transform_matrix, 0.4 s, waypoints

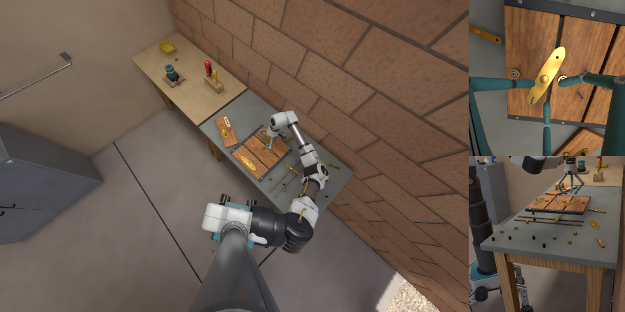R 597 -133 57, 0 0 -100, -55 84 0, 50, tips 0 -31 170, 27 16 170, -27 16 170. Base. Camera 35 5 1124, 35 8 -93, 21 -98 0
matrix: -0.837 -0.547 -0.005 0.597 -0.547 0.837 0.002 -0.133 0.003 0.004 -1.000 0.057; gripper: 0.050; thumb: 0.000 -0.031 0.170; index: 0.027 0.016 0.170; middle: -0.027 0.016 0.170
base: 0.000 0.000 0.000

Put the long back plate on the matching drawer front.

matrix: -0.837 -0.547 -0.003 0.597 -0.547 0.837 0.002 -0.133 0.002 0.003 -1.000 0.021; thumb: 0.000 -0.032 0.170; index: 0.028 0.016 0.170
